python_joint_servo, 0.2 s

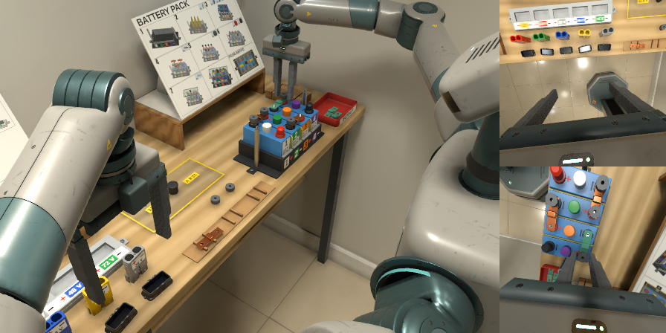R joints 109 61 -107 82 -81 91 108, 626 -518 133, 0 1 -100, 100 2 0, 31. L joints 124 56 -92 120 -60 102 -113, 451 287 292, 0 0 -100, 0 -100 0, 128. Torso joints 618. Base. Camera 81 565 803, 41 -67 -62, -85 -53 0
right.servo_j([1.902, 1.066, -1.862, 1.423, -1.409, 1.594, 1.883])
right.gripper.move(0.031)
left.servo_j([2.166, 0.973, -1.612, 2.087, -1.051, 1.788, -1.975])
left.gripper.move(0.128)
torso.move(0.618)
base.move(0.000, 0.000, 0.000)

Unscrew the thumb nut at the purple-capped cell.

right.servo_j([1.924, 1.058, -1.894, 1.423, -1.400, 1.587, 2.146])
right.gripper.move(0.000)
left.servo_j([2.168, 0.972, -1.611, 2.086, -1.049, 1.790, -1.975])
torso.move(0.617)
